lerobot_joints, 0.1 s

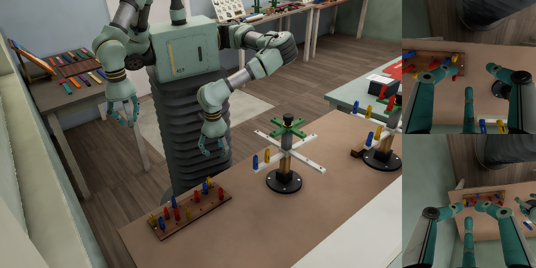R joints 151 -17 145 126 28 54 39, 370 -300 363, 0 0 -100, 37 93 0, 26, tips 0 -21 146, 18 10 146, -19 10 147. L joints 96 8 -112 107 -112 80 -147, 404 -18 164, -1 1 -100, -75 66 1, 57, tips 0 44 147, 28 -16 147, -29 -16 147. Torso joints 414. Base. Camera 1239 -299 829, -81 22 -55, 33 94 -10
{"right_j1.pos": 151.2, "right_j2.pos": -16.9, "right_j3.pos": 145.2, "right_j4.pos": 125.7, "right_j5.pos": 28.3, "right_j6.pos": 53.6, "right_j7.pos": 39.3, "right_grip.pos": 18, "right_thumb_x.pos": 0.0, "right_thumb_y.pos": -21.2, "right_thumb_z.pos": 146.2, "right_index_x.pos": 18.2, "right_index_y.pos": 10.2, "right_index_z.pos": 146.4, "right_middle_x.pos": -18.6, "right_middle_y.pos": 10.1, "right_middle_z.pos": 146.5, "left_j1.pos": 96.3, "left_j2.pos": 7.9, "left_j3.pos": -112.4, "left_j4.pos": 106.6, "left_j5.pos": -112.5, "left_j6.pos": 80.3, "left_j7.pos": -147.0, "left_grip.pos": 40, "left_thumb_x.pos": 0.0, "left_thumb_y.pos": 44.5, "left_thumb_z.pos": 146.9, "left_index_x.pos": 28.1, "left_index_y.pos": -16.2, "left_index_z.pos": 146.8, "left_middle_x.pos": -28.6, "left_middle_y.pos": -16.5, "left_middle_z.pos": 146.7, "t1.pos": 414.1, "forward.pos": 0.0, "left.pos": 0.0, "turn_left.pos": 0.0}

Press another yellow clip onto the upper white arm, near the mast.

{"right_j1.pos": 151.3, "right_j2.pos": -16.9, "right_j3.pos": 145.2, "right_j4.pos": 125.7, "right_j5.pos": 28.3, "right_j6.pos": 53.6, "right_j7.pos": 39.3, "right_grip.pos": 18, "right_thumb_x.pos": 0.0, "right_thumb_y.pos": -21.3, "right_thumb_z.pos": 146.2, "right_index_x.pos": 18.2, "right_index_y.pos": 10.4, "right_index_z.pos": 146.4, "right_middle_x.pos": -18.8, "right_middle_y.pos": 10.3, "right_middle_z.pos": 146.7, "left_j1.pos": 91.7, "left_j2.pos": 0.7, "left_j3.pos": -116.3, "left_j4.pos": 96.8, "left_j5.pos": -112.7, "left_j6.pos": 75.4, "left_j7.pos": -164.0, "left_grip.pos": 31, "left_thumb_x.pos": 0.0, "left_thumb_y.pos": 32.5, "left_thumb_z.pos": 146.9, "left_index_x.pos": 23.1, "left_index_y.pos": -13.2, "left_index_z.pos": 146.8, "left_middle_x.pos": -23.6, "left_middle_y.pos": -13.5, "left_middle_z.pos": 146.8, "t1.pos": 414.1, "forward.pos": 0.1, "left.pos": 0.2, "turn_left.pos": 0.0}
